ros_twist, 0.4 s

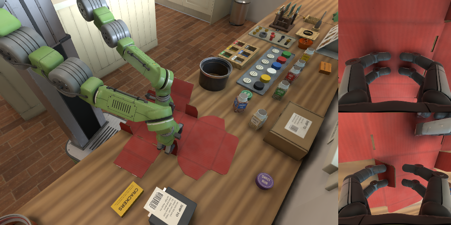R 631 -79 46, 1 33 -94, 3 94 33, 31, tips 18 -24 131, 18 23 131, -18 23 131, -18 -23 131. L 533 34 -2, 1 0 -100, 3 100 0, 16, tips 18 17 128, 18 -15 128, -18 -16 128, -18 16 128. Base. Camera 813 -455 727, -29 57 -77, 89 46 0

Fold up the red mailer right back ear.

right_twist: {linear: {x: 0.001, y: 0.052, z: -0.078}, angular: {x: 0.06, y: 0.01, z: 0.00}}
right_gripper: {position: 0.030}
right_thumb: {thumb_x: 0.000, thumb_y: 0.000, thumb_z: 0.000}
right_index: {index_x: 0.000, index_y: 0.000, index_z: 0.000}
right_middle: {middle_x: 0.000, middle_y: 0.000, middle_z: 0.000}
right_ring: {ring_x: 0.000, ring_y: 0.000, ring_z: 0.000}
left_twist: {linear: {x: 0.000, y: 0.000, z: 0.000}, angular: {x: 0.00, y: 0.00, z: 0.00}}
left_gripper: {position: 0.021}
left_thumb: {thumb_x: 0.000, thumb_y: 0.000, thumb_z: 0.000}
left_index: {index_x: 0.000, index_y: 0.000, index_z: 0.000}
left_middle: {middle_x: 0.000, middle_y: 0.000, middle_z: 0.000}
left_ring: {ring_x: 0.000, ring_y: 0.000, ring_z: 0.000}
cmd_vel: {linear: {x: 0.000, y: 0.000}, angular: {z: 0.000}}
